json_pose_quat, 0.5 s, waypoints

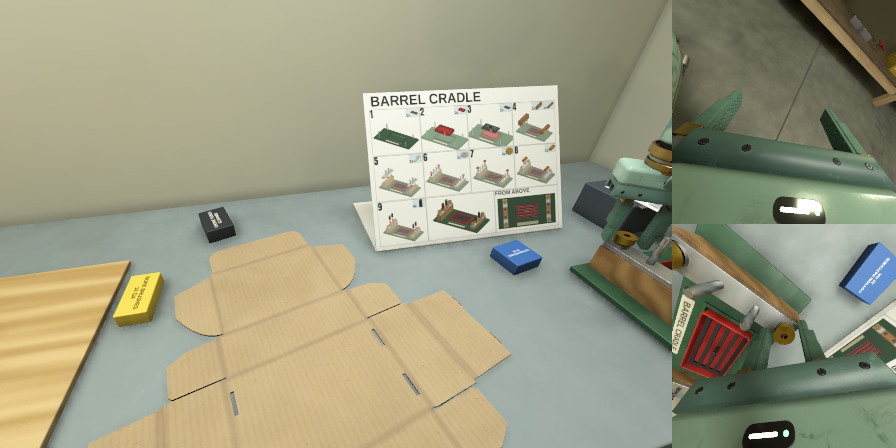R 495 -583 936, 0 0 -100, 64 77 0, 38. L -113 357 383, -86 -8 -51, -27 91 31, 110. Base. Head -14 34. Camera 223 -22 1236, 80 -20 -56, -25 -97 0
{"right": {"position": [0.495, -0.583, 0.936], "rotation": [0.002, -0.343, -0.940, 0.000], "gripper": 0.038}, "left": {"position": [-0.113, 0.357, 0.383], "rotation": [0.491, 0.198, -0.846, -0.068], "gripper": 0.110}, "base": [0.000, 0.000, 0.000], "head": [-0.248, 0.599]}

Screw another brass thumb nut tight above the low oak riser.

{"right": {"position": [0.496, -0.578, 0.995], "rotation": [0.002, -0.341, -0.940, 0.000]}, "left": {"rotation": [0.489, 0.198, -0.847, -0.068]}, "base": [0.000, 0.000, -0.001]}
